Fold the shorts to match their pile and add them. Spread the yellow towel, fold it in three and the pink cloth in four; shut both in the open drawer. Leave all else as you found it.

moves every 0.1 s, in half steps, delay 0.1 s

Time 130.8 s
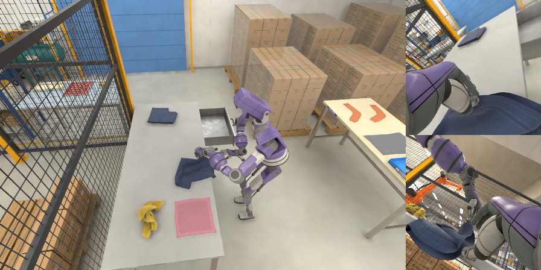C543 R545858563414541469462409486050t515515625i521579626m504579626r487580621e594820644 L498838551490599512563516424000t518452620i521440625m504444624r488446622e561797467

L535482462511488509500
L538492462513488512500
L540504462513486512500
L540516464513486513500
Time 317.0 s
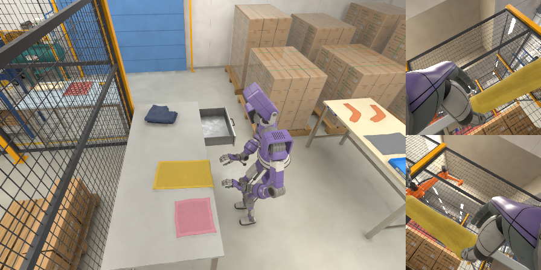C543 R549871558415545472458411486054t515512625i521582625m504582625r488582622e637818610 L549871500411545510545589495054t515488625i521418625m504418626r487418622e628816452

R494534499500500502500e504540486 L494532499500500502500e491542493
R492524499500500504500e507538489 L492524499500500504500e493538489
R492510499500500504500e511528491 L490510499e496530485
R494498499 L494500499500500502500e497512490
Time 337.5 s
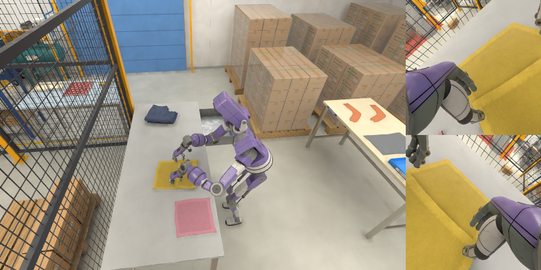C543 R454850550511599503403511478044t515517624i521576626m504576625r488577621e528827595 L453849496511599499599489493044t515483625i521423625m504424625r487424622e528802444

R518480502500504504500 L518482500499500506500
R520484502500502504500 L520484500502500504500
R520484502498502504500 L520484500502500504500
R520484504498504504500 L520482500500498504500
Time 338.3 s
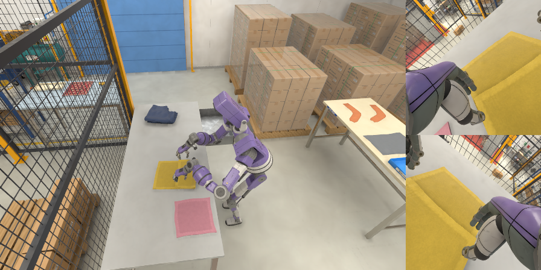C543 R462842551503600500401503483046t515516624i521577626m504577625r488578621e534830598 L461842496503600500600497494046t515484625i521423625m504423625r487422621e534801438

R524494503500502504500 L524492501499500506500
R528498503499504506500 L528498501502498504500
R528498503499504506500 L526500501499498506500
R526500501499502506500 L526500501499500506500
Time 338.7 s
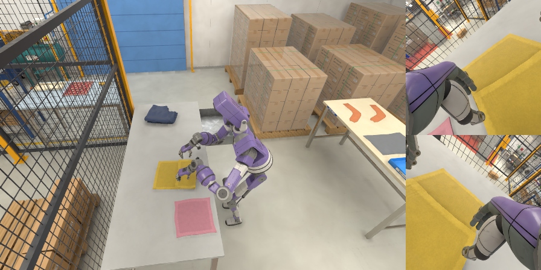C543 R468841552498600500401498485046t515516624i521577626m504577625r488578621e538832599 L467841496499600500600501495046t515484625i521423625m504423625r487422621e537801435

R526502501499504506500 L526502501499500506500
R526502503500504504500 L526502501502500504500
R526502503500502504500 L528502501502500504500
R528502503499502506500 L528502501499498506500
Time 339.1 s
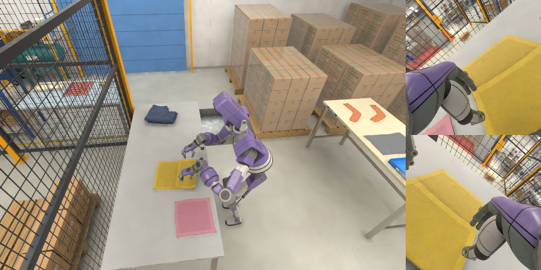C543 R473841552494600499401494488046t515516624i521577626m504577625r488578621e544834601 L472841497494600500600506495046t515484625i521423625m504423625r487422621e542802433

R528502501499504506500 L526502501499498506500
R526504503500504504500 L526504501500500504500
R526504503500502504500 L526504501500500504500
R526504503500502504500 L528504501502500504500
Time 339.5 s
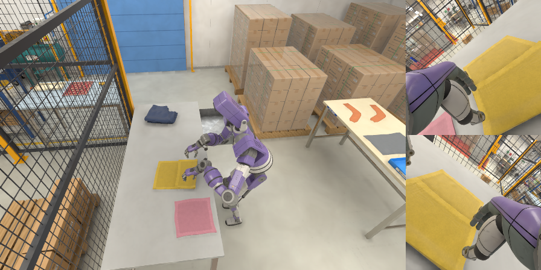C543 R479841553490600499401490490046t515516624i521577626m504577625r488578621e551835603 L478841497490600500599510495046t515484625i521423625m504423625r487422621e546802431

R526506503500502504500 L528506501502500504500
R526506501500502504500 L526508501500500504500e517498490
R526508501500502504500 L524508501500500504500
R526508503500502504500 L524506501500500504500
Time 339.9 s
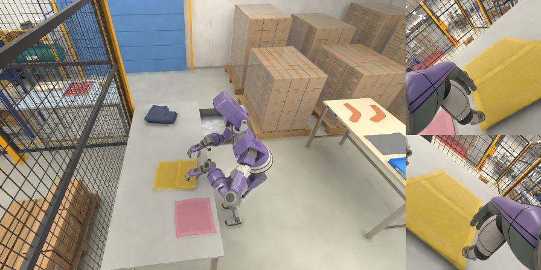C543 R485842553487599499401487492046t515516624i521577626m504577625r488578621e557836605 L484843497486599500599514496046t515484625i521423625m504423625r487422621e550803429

R526510503500502504500 L526510501500500504500
R526510501500502504500e526498517 L526510501
R524510501e525496515 L524510501500500504500
R522510502500500502500e527496511 L522510500
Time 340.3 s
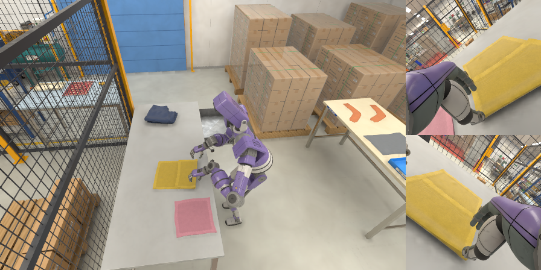C543 R490845553484599499402484493046t515516624i521577626m504577625r488578621e564835608 L489845497484599500599516496046t515484625i521423625m504423625r487422621e554803428

R514506502500500502500e517498508 L514506500
R504504500
hold
hold
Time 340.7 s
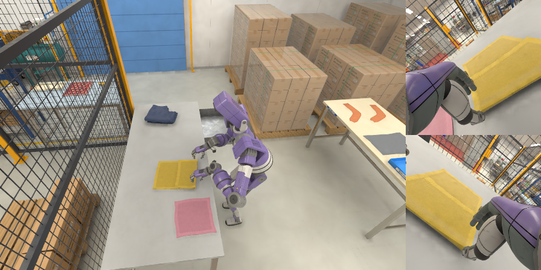C543 R493846554483599499402483493046t515516624i521577626m504577625r488578621e568835609 L492846497483598500598517496046t515484625i521423625m504423625r487422621e557804427

hold
R498502500 L496504502
R494506499500502500500 L494506501502498500500
R492508499 L492508501
R494506499 L492508501
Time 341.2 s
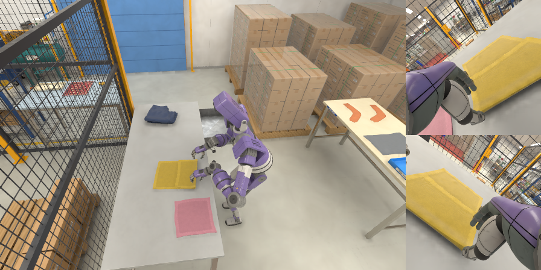C543 R492846554483599499402483494046t515516624i521577626m504577625r488578621e568835609 L491846497483598501598517496046t515484625i521423625m504423625r487422621e557804427

R494508499502502500500 L492508501
R494508499 L492506501
R494508499 L492508501500500498500
R494508499 L492508501
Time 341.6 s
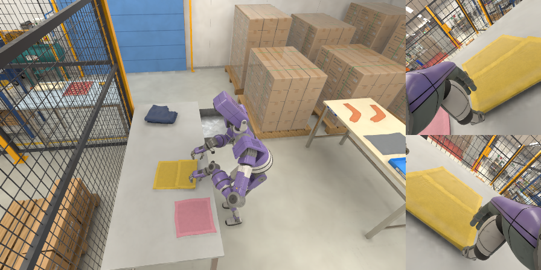C543 R491848553483599500402483495046t515516624i521577626m504577625r488578621e567835608 L489848497483598501598517497046t515484625i521423625m504423625r487422621e556805428

R494510499500502498500 L492508501
R494510499 L492508501
R494508499 L492508501
R494508499 L494508501
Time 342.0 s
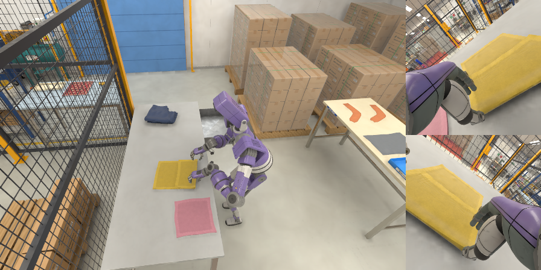C543 R489850553484599500401484496046t515516624i521577626m504577625r488578621e567835608 L487850498484599501599516497046t515484625i521423625m504423625r487422621e555806429

R496510500500502500500 L494510501
R496510500 L496512502
R496510498 L496510502
R496510500 L496510502
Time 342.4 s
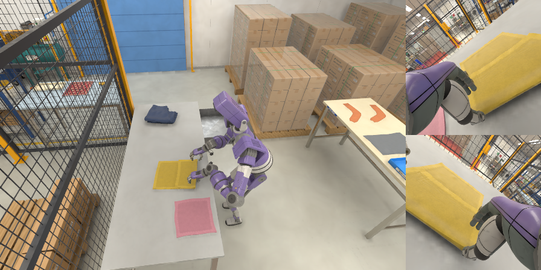C543 R488852553484599500401484497046t515516624i521577626m504577625r488578621e567836607 L486852498484599501599516496046t515484625i521423625m504423625r487422621e555807430

R498512500 L496512500500500498500
R500512500 L498512500
R500510500 L498510500
R500512500 L500512500
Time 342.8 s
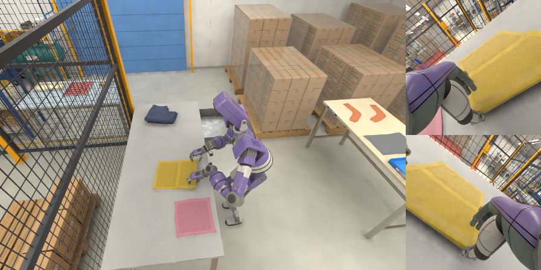C543 R488854553484599500401484497046t515516624i521577626m504577625r488578621e567835607 L485854498484599501599516496046t515484625i521423625m504423625r487422621e555808430

R500512500 L500512500
R500512500 L500510500
R500510500 L500510500
R500510500 L500512500
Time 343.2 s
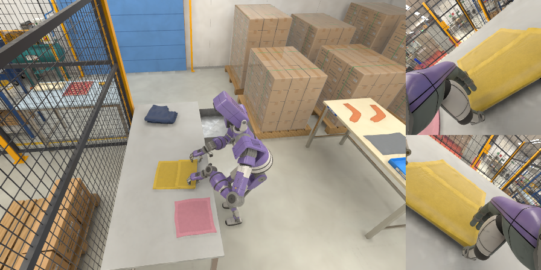C543 R488857553484599500401484497046t515516624i521577626m504577625r488578621e568835608 L485857498484599501599516497046t515484625i521423625m504423625r487422621e555808431

R500510500 L500512500
R500510500 L500512500
R500510500 L500510500e498498500
R500512500 L500512500
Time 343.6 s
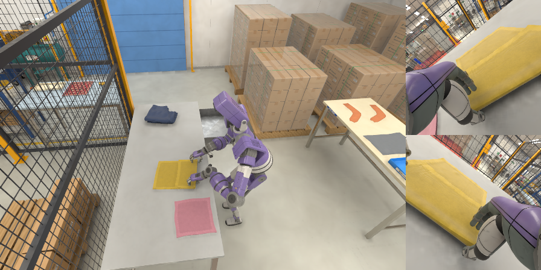C543 R488859553484599500401484497046t515516624i521577626m504577625r488578621e569835608 L485859498484599501599516497046t515484625i521423625m504423625r487422621e556809431

R500512500 L500512500
R500510500 L500512500
R500508500 L500508500
R500498500 L500500500
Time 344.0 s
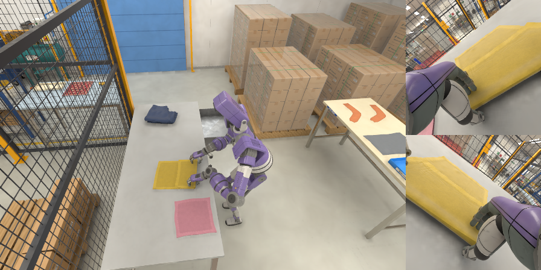C543 R488861553484599500401484497046t515516624i521577626m504577625r488578621e570835608 L485861498484599501599516496046t515484625i521423625m504423625r487422621e556809432

hold
hold
hold
hold
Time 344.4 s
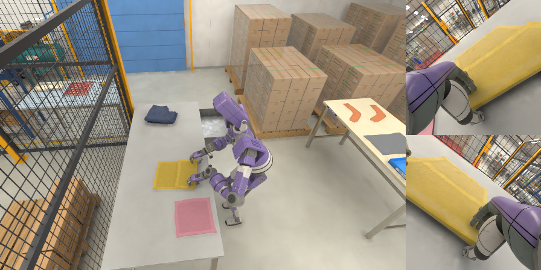C543 R488861553484599500401484497045t515516624i521577626m504577625r488578621e570835608 L485861498485599501599515496046t515484625i521423625m504423625r487422621e556809432

hold
R500502500498502496500 L500500500500500498500
R498502500499502492500 L500502500499500494500t500500499
R498502500499500490500 L498504500499500490500
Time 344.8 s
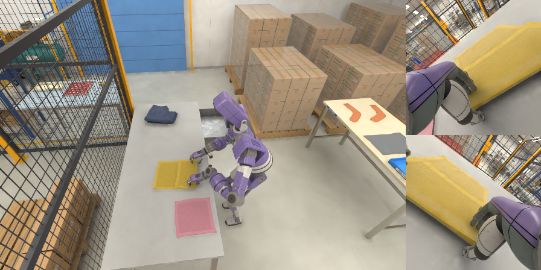C543 R488861553486599500401486498046t515516624i521577626m504577625r488578621e570835608 L485861498486599501599514497046t515484625i521423625m504423625r487422621e556809432

R498504500499500488500 L496504500499500490500
R498504500501500490500t500504500i500498500m500499500r500495500 L496502500499500492500t500497500i500501500r500505500
R496502500t501508499i500496499m500498499r500493500 L498504500t500491500i500504500m500502500r500506500
R496502500t500504500i500496500m500496500r500497500 L496504500500500498500t500496500m500504500r500503500
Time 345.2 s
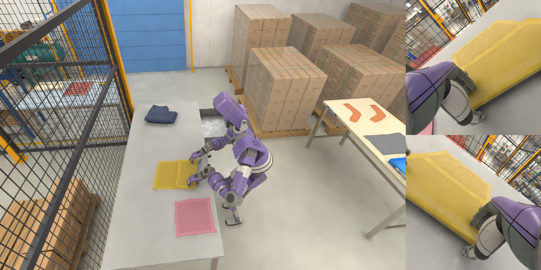C543 R488862553493600500400493497043t515518624i521576626m504577625r488576621e567836606 L485862498492600500600508496044t515482624i521423625m504424625r487424622e553809432

Rt500508499i500495499m500498500r500497500 Lt500493499i500505499r500504500
R498502500t500500501i500499501r500499500 L498504500t500501500i500502500m500501500r500502500
R496502500t500501500i500499500r500497500 L498504500t500498500i500502500r500503500
Rt501512498i500492499m500496500r500496500 L498504500t501487498i500509499m500504500r500503500
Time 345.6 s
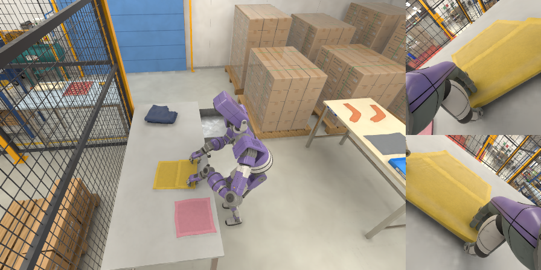C543 R487862553493600500400493497035t515524624i521573625m504574625r488572621e566836606 L484862498492600500600508496035t515477624i521427625m504427625r487429622e553809433

R496502500t502525492i499485496m500492498 L496504500t502474492i499515496m500507498
R496504500t503530489i499482495m500490498r500497500 Lt503472490i499518495m500509498r500503500
R496504502i500485496m500491498r500496500 L498504500t502478492i499514496m500509498r500504500
R496502502t501513495i500489497m500492499r500496500 L498502500t501488496i500511498m500507499r500505500
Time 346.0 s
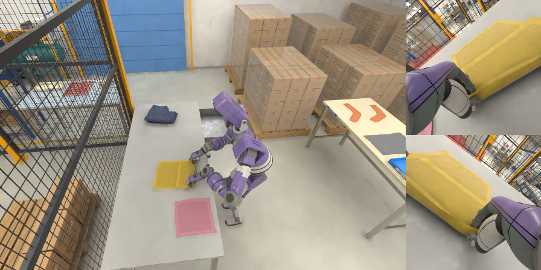C543 R486862553493600500400493497005t517544619i520562623m504566623r488567621e565836606 L483862498492600500600508496004t517456618i520438623m504435623r487432621e552809433

R496502502i500488497r500496500 L498502500i500512497m500506499r500505500
Rt501514494i499487496m501493498r500496500 L496504500t501487494i500513496m500507499r500504500
R496504502m501493498r500496500 Lt501487495r500504500
R496504502t501516493i499485495 L496504500t501485493i500514495m500507498r500503500
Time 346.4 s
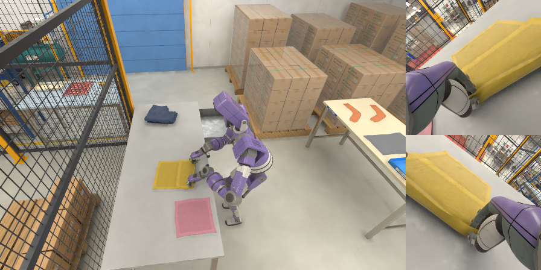C543 R486862553493600500400493497003t518544619i521561624m504563624r488562621e565836605 L483862498492600500600508496002t517456619i521439624m504438623r487438621e552809433

R496504502i500485495m500493498 Lr500503500
R496502502t501517493r500499500 L496504500t501484493i499516495m500507498
R496502502t501517492i500484495m500492498r500498500 L496504500t501483492r500502500
R494504499i499483494 L496504500m501507498r500502500
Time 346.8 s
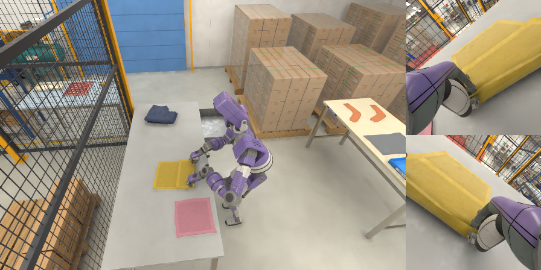C543 R485861553493600500400493497002t518545620i521561624m504562624r488560621e564836605 L482862498492600500600508496001t518456620i521440624m504440624r487441621e551809433

R494504499t501518491r500498500 L496504500t501481492i499517494m501508498r500502500
Rt501519491i499483494m500492497 L496504500t501481491m501508497
R496502502r500499500 L496504498r500502500
Rm501491497r500499500 L496504498t502480490i500518493m500508497
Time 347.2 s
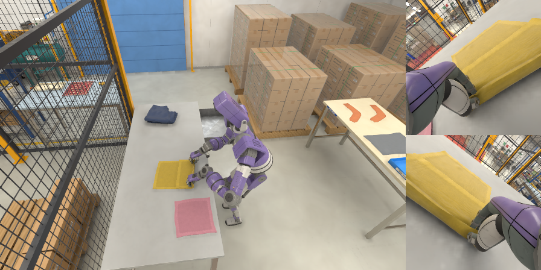C543 R484861553493600500400493497002t517544620i520561625m504561625r488557621e564836605 L481862499492600501600508496001t517456621i520440625m504441624r487443621e551809434

R496504502t501520490i500482493r500499500
Rr500499500 Lr500501500
Rt501521490m500491496r500499500 Lt501479490m501509496
Li499518493
R500502500 Lr500501500
Ri498481493r500499500 Li499519493
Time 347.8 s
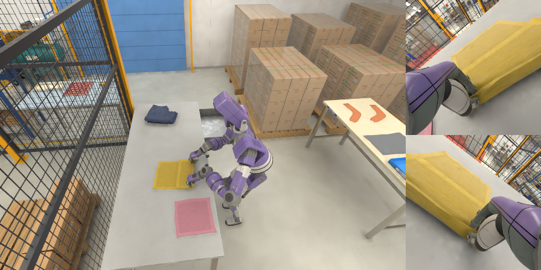C543 R484861553493600500400493497001t518544621i522561625m504561625r488556621e563836605 L481862498492600501600508496001t517456621i520440625m504441625r488445622e551809434

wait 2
Rt502522489m501490496r500499500 Lt502478489i500519492
Lr500501500
R498500502500500500500 L498500498
R496496502i501480492 L496494500500500502500
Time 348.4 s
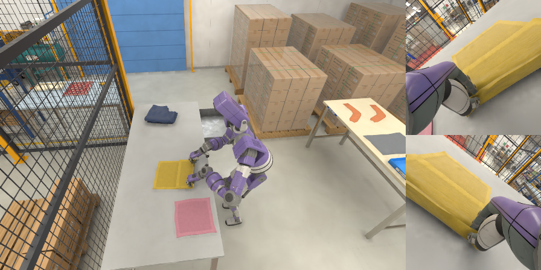C543 R484861553493600500400493497001t517544621i519560625m504560625r488555622e563836605 L481861498492600500600508496001t518456621i522440626m504441625r487446622e551809434

R494488501500500504500 L492486499
R490478501499500506500 L490478499500500504500
R486470500501500506500r500499500 L486470498499500506500
R482464498501500506500 L484466500499500508500
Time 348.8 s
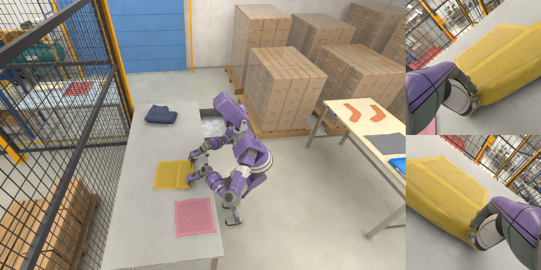C543 R482857553490600499401490497001t518544621i521560626m504560625r488555621e562836605 L479858498490600500599510496001t518456621i522440626m504441625r487446622e550809433

R480464498499500506500 L482464500501500506500
R478464500499500506500 L478462500501500506500
R476466499499498506500 L476464497499500506500
R474466499499498506500 L474466499
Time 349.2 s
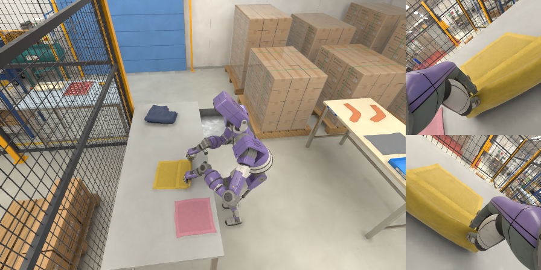C543 R477850553486599499401486497001t518544621i521560626m504560625r488554621e558836603 L475850498485599501599515497001t518456621i522440626m504441625r487446622e548807433

R474466499 L474468499500500504500
R474470499500498504500 L474468499500500504500
R472470499500498504500 L472468497500500504500e480484500
R470470499500498504500 L470470499500500504500
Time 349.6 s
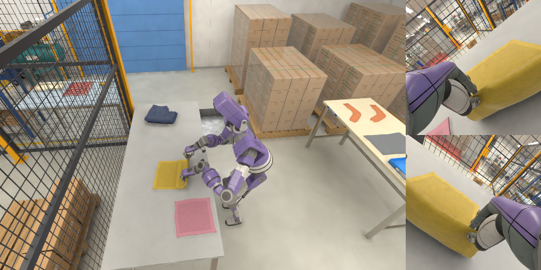C543 R471843552482598499402482496001t518544621i521560626m504560626r488554621e551835602 L469842498482598500598518496000t518456621i522440626m504441625r487446622e545805434

R468470499 L468472499502500504500
R468472499500498502500 L468472499
R470474497500498502500 L470474499500500502500
R472478499 L472476499
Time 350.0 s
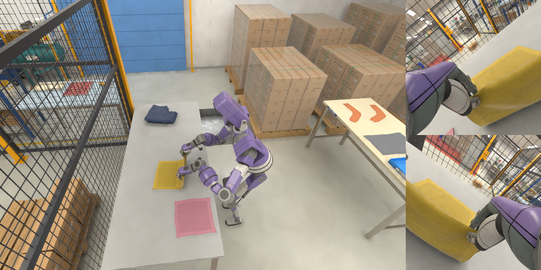C543 R464836552480598498402480494001t518544621i521560626m504560626r488554621e544834600 L462836498480598501598520496000t518456621i522440626m504441625r487446622e540803434

R476484499500500502500 L476484497
R484488498 L482488498
R490494499 L490494499
L496496500
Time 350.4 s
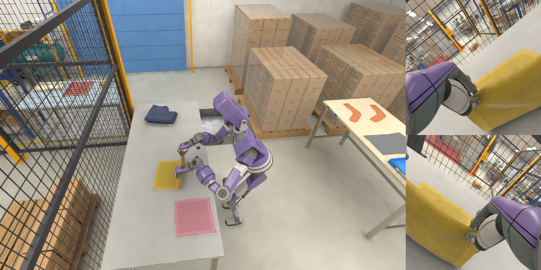C543 R460833552480598498402480494001t518544621i521560626m504560626r488554621e539832598 L457833497480598500598520496000t518456621i522440626m504441625r487446622e537801436

hold
hold
hold
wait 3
B501500500
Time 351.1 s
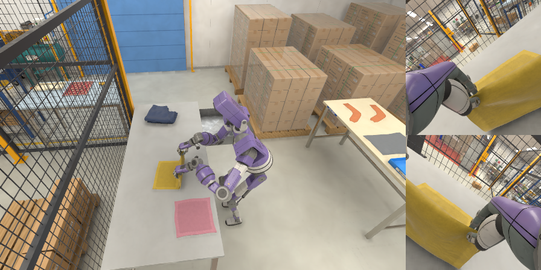C543 R460833552480598498402479494001t518544621i521560626m504560626r488554621e539832598 L457833497480598500598520496000t518456621i522440626m504441625r487446622e536801436

B510499500
B524498500
B538498500
B543498500
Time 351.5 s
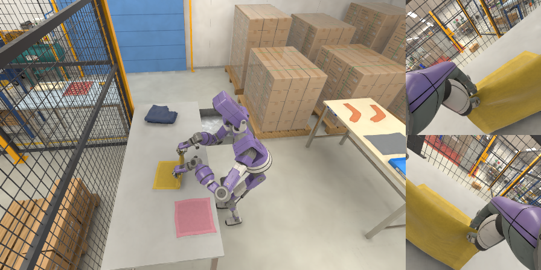C543 R456832552479598498402479494001t518544621i521560626m504560626r488554621e534832598 L454832497479598500598521496000t518456621i522440626m504441625r487446622e532801436

B537498500
R504496500500498500500 B523498501
hold
hold
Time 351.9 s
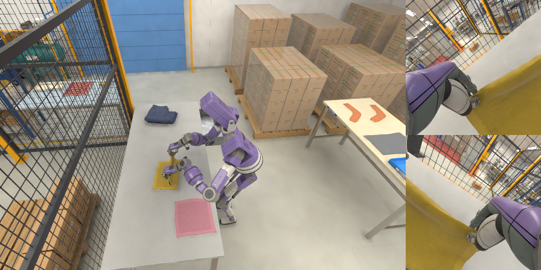C543 R438833551480598498402480494001t518544621i521560626m504560626r488554621e518832597 L436833496480598500598520496000t518456621i522440626m504441625r487446622e516801435

hold
hold
hold
hold
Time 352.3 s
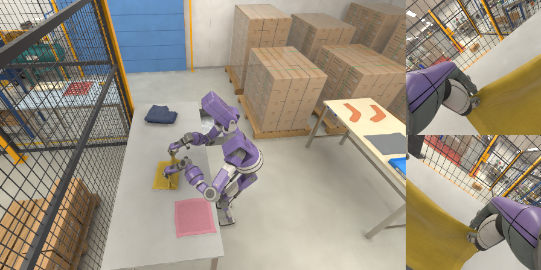C543 R440833551480598498402480493001t518544621i521560626m504560626r488554621e519832597 L437833496480598500598520496000t518456621i522440626m504441625r487446622e517801435

hold
hold
hold
hold
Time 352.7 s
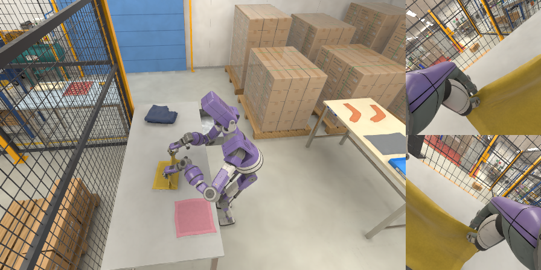C543 R440833551480598498402480493001t518544621i521560626m504560626r488554621e518832597 L437833496480598500598520496000t518456621i522440626m504441625r487446622e517801435

hold
hold
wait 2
R494504499500500498500 L494504499500500498500
R490508499500500496500 L490508499
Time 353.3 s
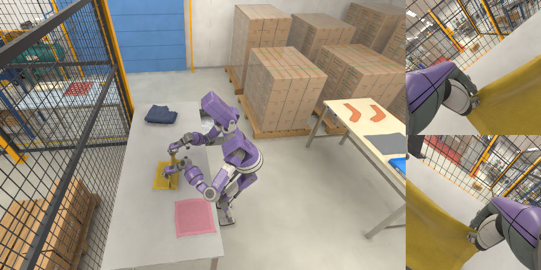C543 R440833551480598498402480493001t518544621i521560626m504560626r488554621e518832597 L437833496480598500598520496000t518456621i522440626m504441625r487446622e517801435

R482512500501500494500 L482512500501500494500
R476516499501500492500 L476516499499500492500
R470520499501500490500 L472520501499500490500
R468522498501500490500 L468522498499500490500
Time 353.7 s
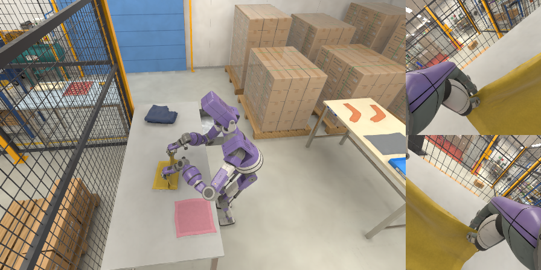C543 R436835551484599499402484493001t518544621i521560626m504560626r488554621e516831596 L434835496484599500599516497000t518456621i522440626m504441625r487446622e514801437

R468524500501500488500 L466524498501500488500
R468524498501500488500 L468524498501500488500
R468526498501500488500e466482498 L468524500499500488500m500510496
R470526497502500486500t501523489e463476510 L470526501500500486500
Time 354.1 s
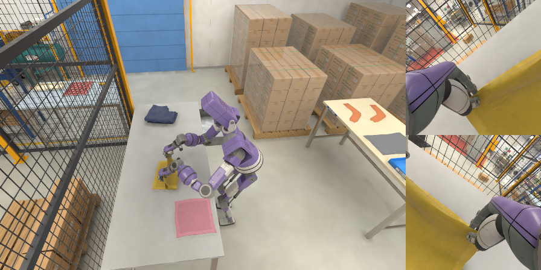C543 R429840550493600500400493493001t518544621i521560626m504560625r488554621e510829593 L427840496493600500600507497001t518456621i522440626m504441625r487446622e509801442

R470526501500502486500e464476502 L470526499500500486500
R472524499500500486500 L472524499500500486500
R474524499502500486500m500490495 L474524499500500486500
R476522497502500486500r500499500e469478492 L474522499500500486500t501477489i498519492
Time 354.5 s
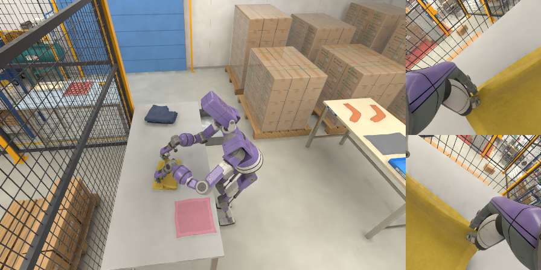C543 R423846550504600500400504493001t518544622i521560626m504560625r488554621e503824593 L421846496504600500600496496000t518456621i522440626m504442625r487446622e503800448

R476522497502500486500i498479492e466474500 L476524499500500486500
R476524501502500486500e468474496 L478522500500500486500r500501500
R478524500500500486500t501524488m501490496e471476491 L480522498500500486500i498520492
R482520498500500486500e473474489 L480520498498500486500
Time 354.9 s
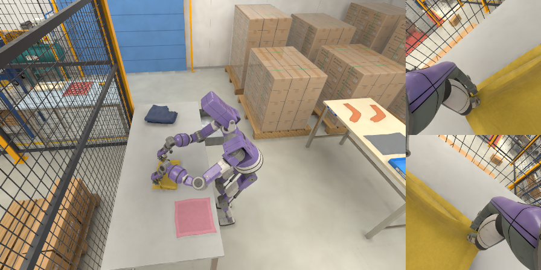C543 R418851550515599501401515494001t517543622i518560626m504559625r488553621e496819592 L416851496515599500599485496000t518456622i522440626m504441625r487447622e497799456

R484518498502500486500m501490496e475476491 L484520498497500488500m501510496
R486516498501500490500e477478491 L486516500499500490500t501476488
R492512499501500492500 L492514501501500492500
R494506501501500494500t503525487 L492504501500500496500i497520492m500510495r500501500
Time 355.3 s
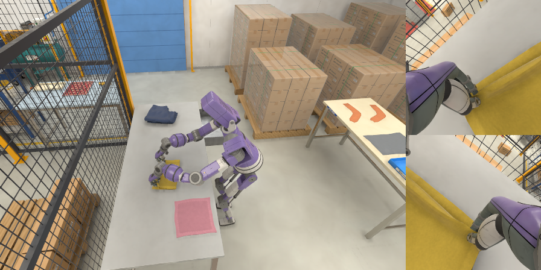C543 R415856550525597502403525494001t516543622i517559626m504559625r488553621e490813590 L413856495525597499597475496000t518457622i522441626m504442626r487447622e492796464

L498504500
hold
Li501521491
L500500498m501510495
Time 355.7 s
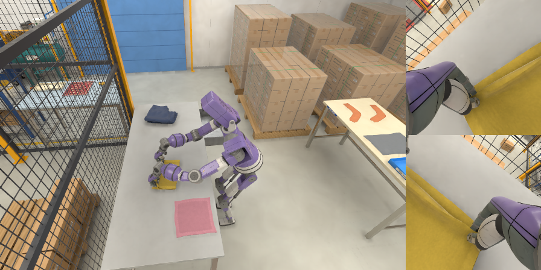C543 R415856550528596502404528494001t516543622i517559626m504559625r488553621e489812589 L412856496527596499596473496000t517456622i518440626m504442625r487448622e491795466

R500500500
hold
hold
hold
R490502499500500504500 L490502499500500502500
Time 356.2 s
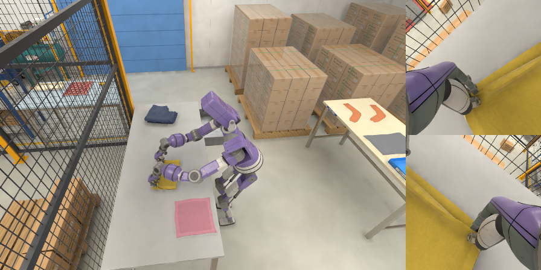C543 R415856550528596502404528494001t516543622i517559626m504559625r488553621e489812589 L412856495527596499596473496000t519457622i524441626m504442625r487448622e491795466

R480504500499500508500 L482504498499500506500i496520492
R476502499499500510500t502518492i502484494m500493497r500501500 L478502500501500510500t499483492i496516494m500508496r500498500
R478500500499500512500t500503499i503493498m500498499r500505500 L478500500501502510500t497498499i498507497m500502498r500494500
R480494500499500512500t499487502i503505500m500506500r500511500 L480496500499502510500t497514502i500495499m500493500r500489500
